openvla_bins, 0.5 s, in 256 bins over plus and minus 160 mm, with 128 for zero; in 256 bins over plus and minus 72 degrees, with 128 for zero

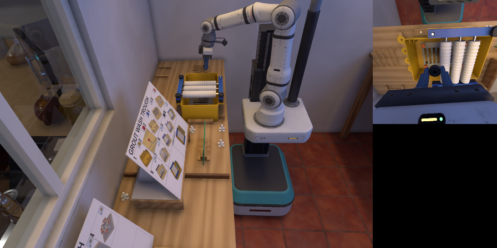R 108 -323 1435, -3 74 67, -3 67 -74, 27. Base. Camera 964, -8 -74 -67

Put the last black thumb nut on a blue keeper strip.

162 134 124 120 65 72 0 128 128 128
